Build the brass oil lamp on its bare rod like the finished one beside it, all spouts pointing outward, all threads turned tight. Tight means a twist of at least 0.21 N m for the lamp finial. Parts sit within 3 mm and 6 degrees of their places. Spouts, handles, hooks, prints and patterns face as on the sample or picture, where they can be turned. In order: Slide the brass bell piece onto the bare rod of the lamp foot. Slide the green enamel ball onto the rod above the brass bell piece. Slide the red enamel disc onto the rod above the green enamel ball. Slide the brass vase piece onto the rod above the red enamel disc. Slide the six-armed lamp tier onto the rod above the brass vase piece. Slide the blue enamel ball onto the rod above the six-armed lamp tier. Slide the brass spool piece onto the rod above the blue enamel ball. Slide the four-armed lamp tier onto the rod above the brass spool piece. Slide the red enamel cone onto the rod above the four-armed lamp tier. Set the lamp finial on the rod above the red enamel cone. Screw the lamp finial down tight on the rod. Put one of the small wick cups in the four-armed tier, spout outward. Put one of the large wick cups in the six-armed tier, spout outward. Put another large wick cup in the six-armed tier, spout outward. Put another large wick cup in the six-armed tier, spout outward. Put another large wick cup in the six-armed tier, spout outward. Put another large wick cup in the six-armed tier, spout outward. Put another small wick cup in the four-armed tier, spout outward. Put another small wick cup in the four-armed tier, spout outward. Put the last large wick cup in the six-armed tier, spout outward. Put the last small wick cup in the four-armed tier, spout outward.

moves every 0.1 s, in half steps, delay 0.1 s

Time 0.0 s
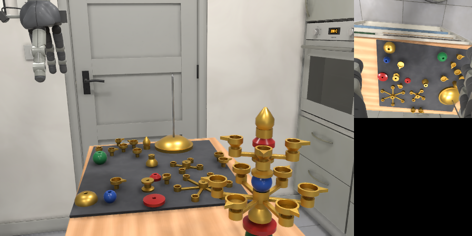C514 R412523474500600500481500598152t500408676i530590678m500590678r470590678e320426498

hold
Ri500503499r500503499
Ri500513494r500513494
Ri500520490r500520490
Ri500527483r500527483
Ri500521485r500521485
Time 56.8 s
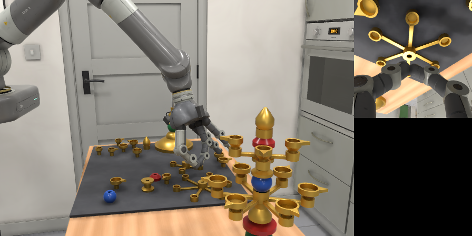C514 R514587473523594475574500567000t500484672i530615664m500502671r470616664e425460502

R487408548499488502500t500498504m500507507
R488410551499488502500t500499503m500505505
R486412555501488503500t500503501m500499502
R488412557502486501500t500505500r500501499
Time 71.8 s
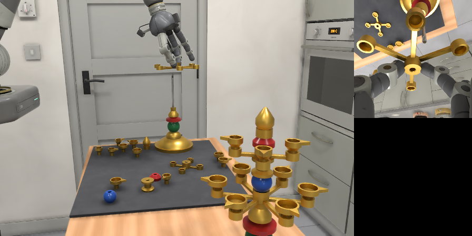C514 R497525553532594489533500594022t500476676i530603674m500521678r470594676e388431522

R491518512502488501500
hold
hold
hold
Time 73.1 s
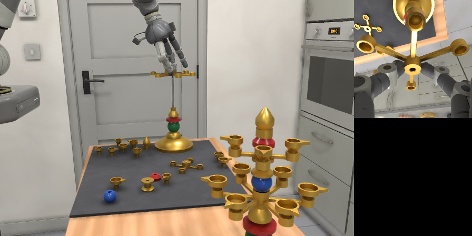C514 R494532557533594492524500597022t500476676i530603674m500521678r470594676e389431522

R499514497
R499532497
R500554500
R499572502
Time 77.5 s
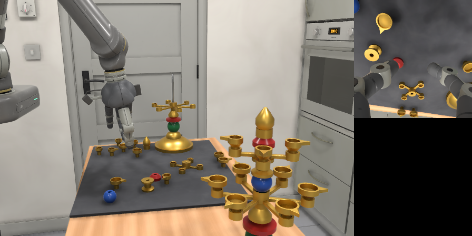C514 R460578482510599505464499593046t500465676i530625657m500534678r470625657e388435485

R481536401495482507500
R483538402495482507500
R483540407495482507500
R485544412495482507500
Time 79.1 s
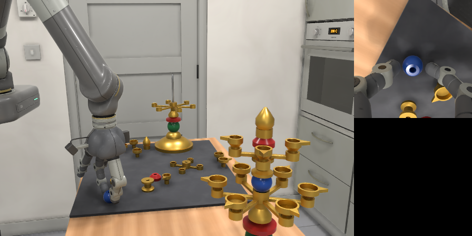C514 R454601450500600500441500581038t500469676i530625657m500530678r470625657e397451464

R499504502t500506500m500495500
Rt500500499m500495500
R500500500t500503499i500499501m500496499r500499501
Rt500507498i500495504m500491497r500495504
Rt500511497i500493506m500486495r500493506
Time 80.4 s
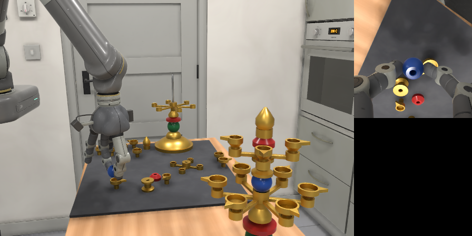C514 R457584463500600500441500580029t500473676i530605671m500525678r470605671e392440476

R528446591500498500500r500493504
R528448591500496500500
R530450592502494501500i500497501r500498501
R534450593502494501500
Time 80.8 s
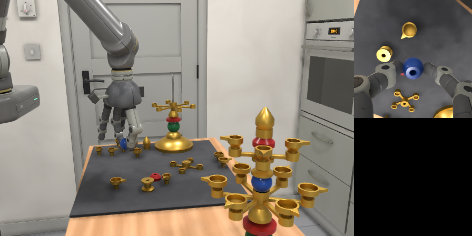C514 R463572483500600499439501579029t500473676i530600674m500525678r470597676e391436487

R535450591500494500500i500497501
R535448590500492500500i500497501r500499500
R537448586502492501500
R539446585502492501500
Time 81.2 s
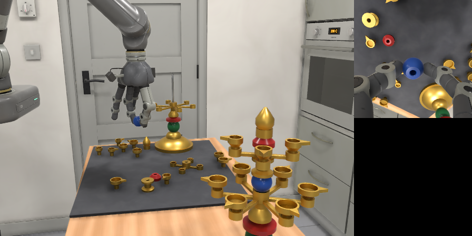C514 R471561503500600499434500576029t500473676i530596676m500525678r470596676e392434494

R539444585500494500500r500498500
R537442584500496500500
R537440586
R537440584
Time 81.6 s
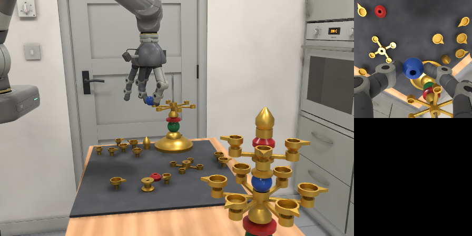C514 R480548522500600500431500573029t500473676i530595676m500525678r470594676e395435500

R538440582
R536440583
R535442585
R536446583501502498500
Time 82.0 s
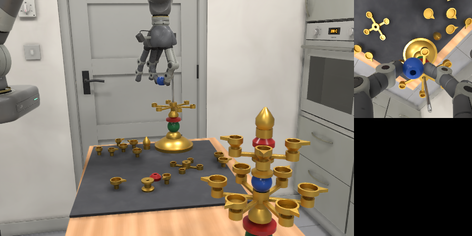C514 R487536538499600500432500573029t500473676i530595676m500525678r470594676e399436505

R534458581501504498500
R525482560500504500500
R517502536500504500500
R507506515
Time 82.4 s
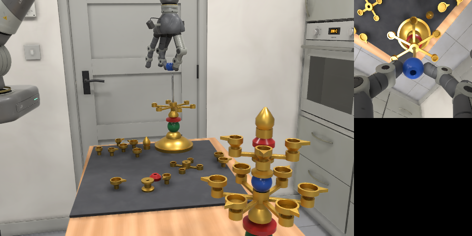C514 R494528556499600499433500575029t500473676i530595676m500525678r470594676e408442513

hold
R498500499
hold
hold
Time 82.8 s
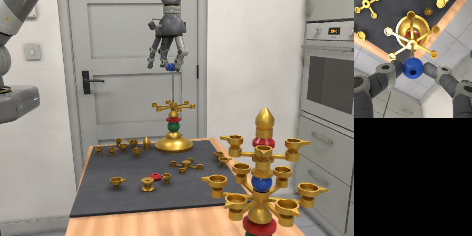C514 R495529557500600500434500575029t500473676i530595676m500525678r470594676e408442514

hold
R501508498
R503518499
R503522499
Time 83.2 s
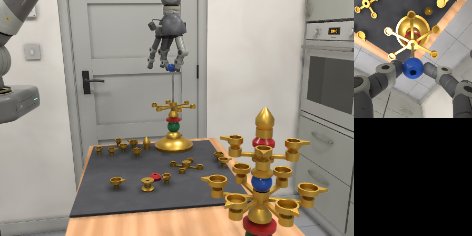C514 R495530557500600500434500575029t500473676i530595676m500525678r470594676e409443514

R500522500
R498532499
R498548499
R501570498
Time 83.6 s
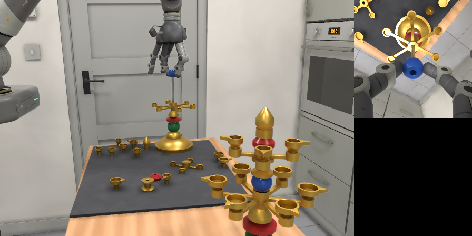C514 R495537557500600500434500575029t500473676i530595676m500525678r470594676e411444513

R500584500
R500576500
R500556500
R498536499
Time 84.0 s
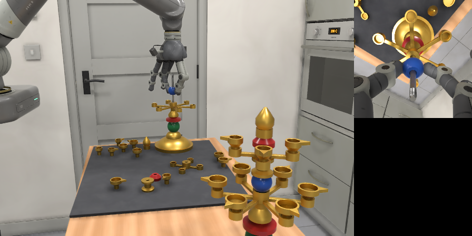C514 R495552557499600500434500575029t500473676i530595676m500525678r470594676e415448513

R498522499
hold
hold
R500498500
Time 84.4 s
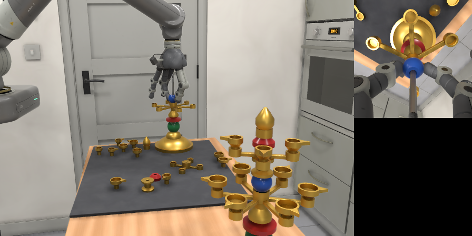C514 R495558557500600500434500575029t500473676i530595676m500525678r470594676e416449513

hold
Rt500508498m500489497
R500500500t500503499m500496499
Rt500499500m500501500
R500500500t500498500m500502500
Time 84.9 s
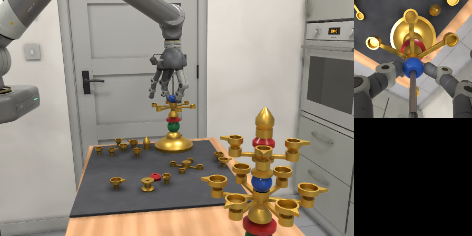C514 R495558557500600500434500575033t500472676i530595676m500527678r470594676e416449513

Rt500497500m500503500
Rt500496500m500503500
Rt500494500i500514493m500505500r500514493
Ri500520489r500517491
Ri500522486m500502500r500520488
R499498497i500515489r500514490
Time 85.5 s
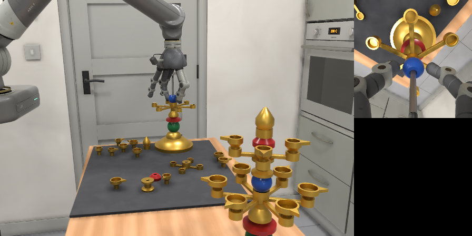C514 R495558557500600500434500575043t500466676i530610668m500532678r470608669e416449513

R491488490i500510492r500511492
R479474482t500499500i500506495m500502500r500508494
R460462464i500504497
R447460447r500504497
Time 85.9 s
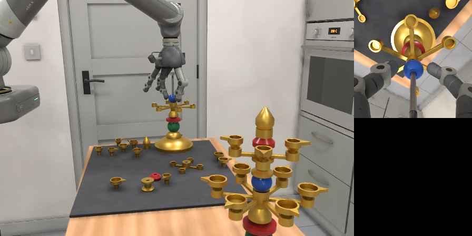C514 R492554554500600500434500575045t500465676i530623658m500533678r470621659e410444510

R455484426
R471514411
R488536404
R495544409
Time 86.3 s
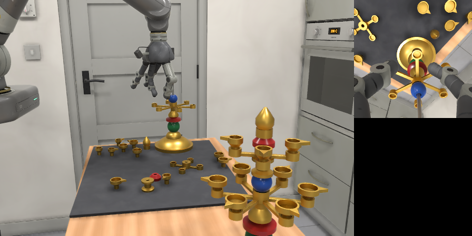C514 R483553537500600500434500575047t500464676i530625657m500534678r470625657e402438503

R494548411
R495548409
R496548407500500500500
R493546408
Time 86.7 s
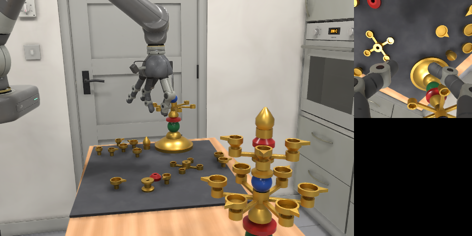C514 R483563517500600500434500575047t500464676i530625657m500534678r470625657e403440495

R489544409500498500500
R489540409
R489540407
R490540405
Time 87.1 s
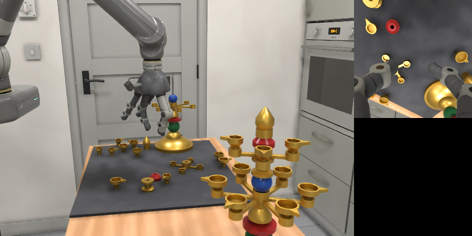C514 R481572499500600500433500574047t500464676i530625657m500534678r470625657e403443488

R490540405
R491542407
R492546416
R494550428498502499500
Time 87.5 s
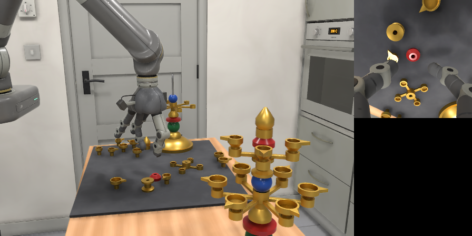C514 R478581478500600500433499574047t500464676i530625657m500534678r470625657e404447478

R496544452
R498534476
R499518491
hold
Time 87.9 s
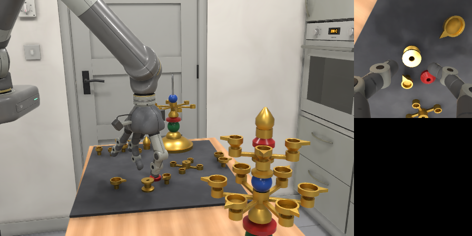C514 R477591466500600500434500575047t500464676i530625657m500534678r470625657e407454471

hold
hold
hold
R499516502
R499530502t500505500m500495500
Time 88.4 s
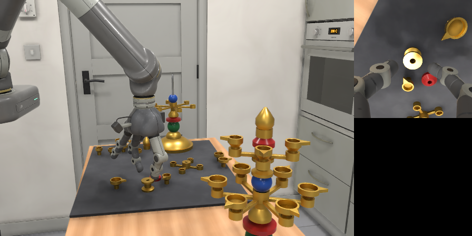C514 R477592466500600500434500575047t500464676i530625657m500534678r470625657e407454471

R501534503t500506500m500494500
R502528501t500506500m500494500
R500518500t500506500m500494500
Rt500501500m500494500
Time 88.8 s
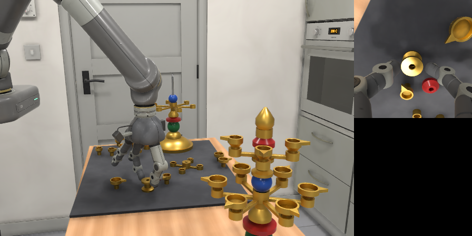C514 R478599466500600500434500575035t500470676i530625657m500528678r470625657e410458470

Rt500501499m500498499
Rt500505499i500499501m500494498r500498501
Rt500509497i500495504m500489496r500494505
Rt500512497i500491507m500485495r500493506
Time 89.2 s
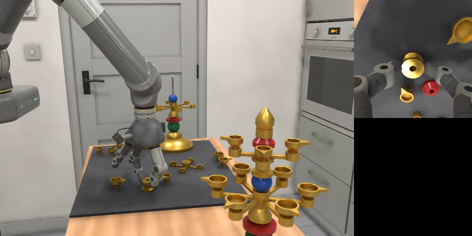C514 R478599466500600500434500575032t500472676i530623659m500526678r470622659e410458470

R499496502t500510497r500492506
R499482504500502500500t500510497i500492506m500485495r500492506
R501464509500504500500i500492505r500492506
R500444528500504500500i500492505r500492505
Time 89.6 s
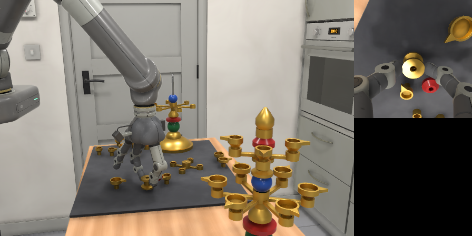C514 R478595467500600500435500576030t500473676i530612667m500526678r470613666e409455471

R502430552502506501500i500492505r500492505
R505424568500506500500i500492505r500492505
R505426574500506500500i500492505r500492505
R505430579502506501500i500491504r500492504
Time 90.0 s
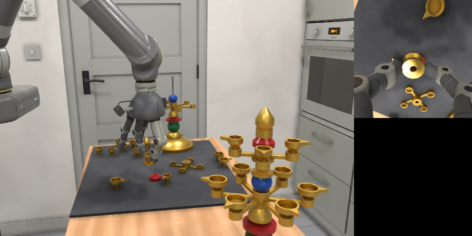C514 R478579481501600500438501579030t500473676i530603673m500526678r470603673e403446480

R509432580
R511434581499504502500i500495502r500496502
R514434584r500497501
R517436583500502500500
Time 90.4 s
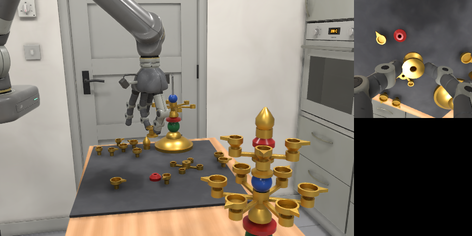C514 R481564499500600500441500581030t500473676i530595676m500526678r470596676e400439490

R521436582
R525438582
R528440581
R528440581502498501500
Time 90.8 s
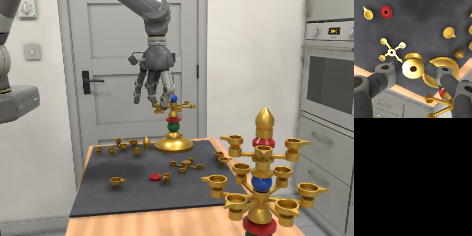C514 R486551517500600500441500581030t500473676i530595676m500526678r470595676e399437498

R526438580502496501500
R522434578500496500500
R520434580500496500500
R517434581500494500500
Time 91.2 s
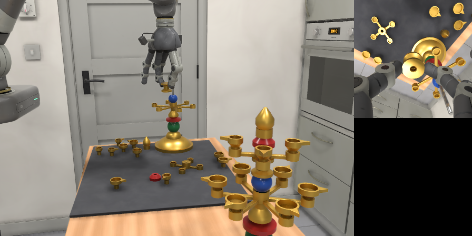C514 R491536535500600500439500579030t500473676i530595676m500526678r470595676e402438505

R515436580500494500500
R513444581500496500500
R512456579500494500500
R507484556500494500500
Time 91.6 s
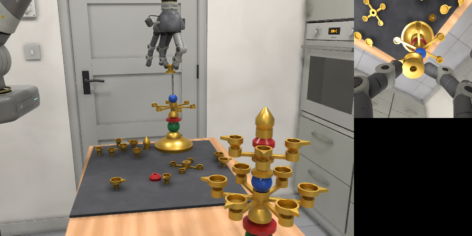C514 R494524553500600500435500576030t500473676i530595676m500526678r470595676e406440512

R504510531
R501514509500498500500
hold
R500498500
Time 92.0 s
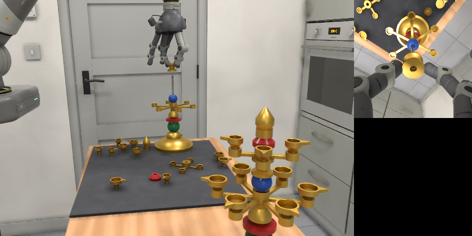C514 R495525557500600500434500575030t500473676i530595676m500526678r470595676e407441514

hold
R500500500
R500508500
R503516499
R503520499
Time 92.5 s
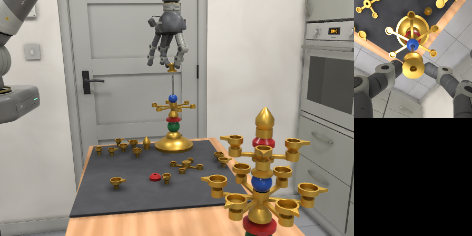C514 R495527557500600500434500575030t500473676i530595676m500526678r470595676e408442514

R500518500
R498524499
R498534499
R501552498
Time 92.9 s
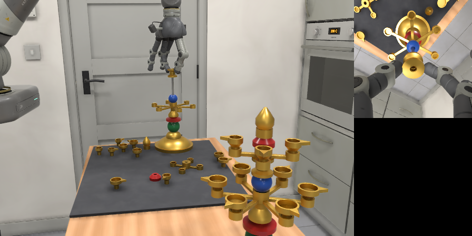C514 R495533557500600500434500575030t500473676i530595676m500526678r470595676e409443514

R501562498
R500556500e517514489
R500542500503500499500
R500526500
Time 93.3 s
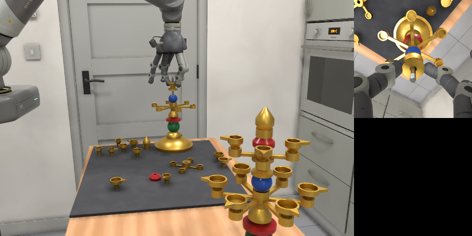C514 R495545557500600500434500575030t500473676i530595676m500526678r470595676e413446512

R498516499
hold
R500502500
hold
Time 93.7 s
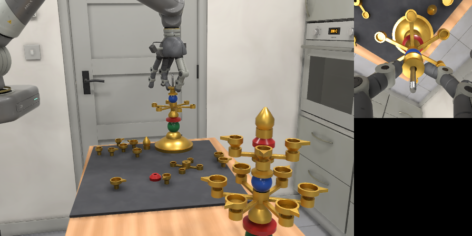C514 R495547557500600501434500575030t500473676i530595676m500526678r470595676e413446511

hold
R500500500t500507498m500488497
Rt500502499m500496499
Rt500499500m500501500
R500500500t500498500m500502500
Rt500497500m500503500
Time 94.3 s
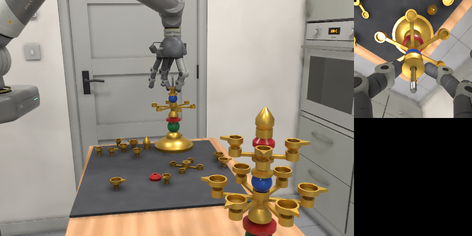C514 R495548557500600501434500575033t500471676i530595676m500528678r470595676e413446511

Rt500496500m500504500
Rt500494500i500514493m500504500r500514493
Rt500496500i500517491r500520489
R498498499i500517490r500520488
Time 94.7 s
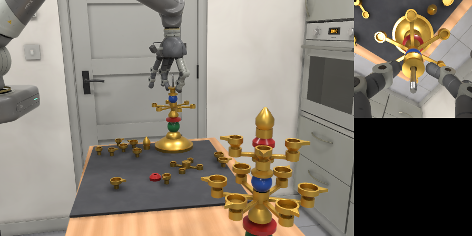C514 R495548557500600501434500575042t500467676i530602673m500532678r470602673e413446511

R490488492i500516489r500516489
R481476482t500502500i500514489m500498500r500512490
R464464465t500504499i500508493m500494498r500506495
R448462449500498500500t500502500i500504496m500498500r500504497
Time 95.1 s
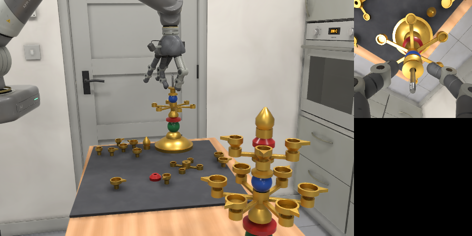C514 R492544554500600501434500575043t500466676i530622660m500532678r470622659e407442509

R452490433501494498500t500504499i500501500m500493498r500501500
R467526420503490499500t500500501i500502499m500501500r500500499
R483552417503490499500
R493562421503492499500t500499500m500503501
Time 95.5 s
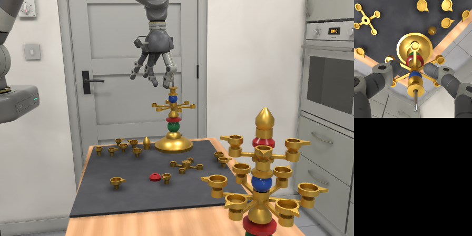C514 R483545539502600502430500571036t500468676i530625657m500528677r470623658e398436502

R496568428503494499500
R502572430503496497500r500501500
R508576433r500500501
R513576435501502496500r500500501
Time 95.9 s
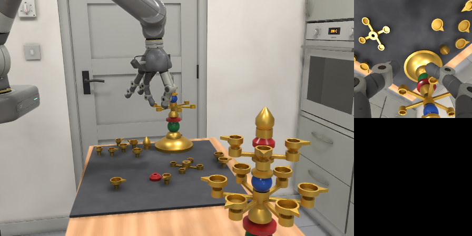C514 R483560523503600504427500568039t500468676i530624658m500530678r470625656e402440494

R521578442503506497500
R529580449504510495500
R544578456505518493500
R555572465505524493500
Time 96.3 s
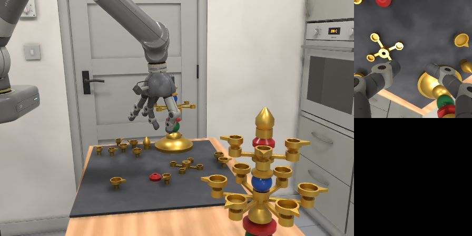C514 R489578510506600507431499573039t500468676i530624658m500530678r470624658e411449487

R563560474505532493500
R565548479503536491500
R549538488503528491500
R526530499503518492500r500502498
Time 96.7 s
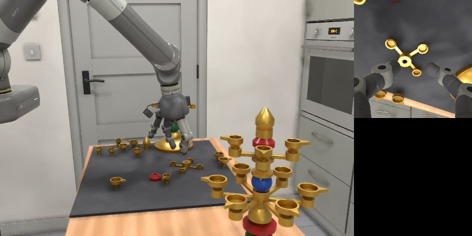C514 R502591505513599508450499587039t500468676i530624658m500530678r470623658e420459485

R510518502
hold
hold
R500498500500502500500
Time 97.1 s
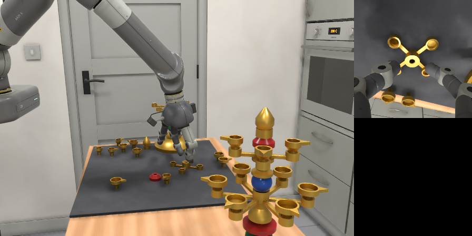C514 R504595505515598508455500589039t500468676i530624658m500530678r470623659e421461486

hold
hold
R502514501
R504530501t500504500m500496500r500502498
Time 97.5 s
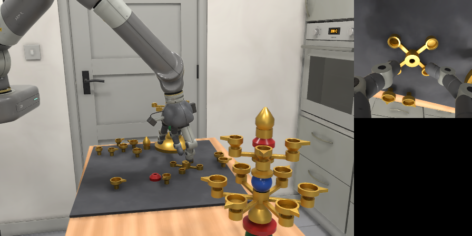C514 R504595505515598508456500590039t500468676i530624658m500530678r470623659e422461486

R506536502m500495500
R505530504t500504500
R501516503t500504500m500495500
Rt500504500m500495500
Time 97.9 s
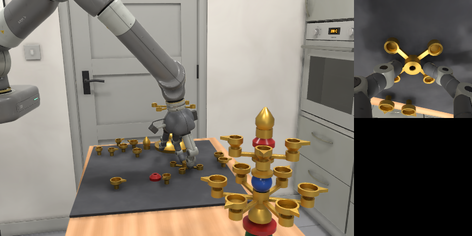C514 R505601505515599508456500590031t500471676i530624658m500526678r470622659e425465486

Rt500504500m500495500
Rt500499500m500495500
Rt500503499i500500499m500494498r500502498
Rt500508498i500496503m500488496r500498501
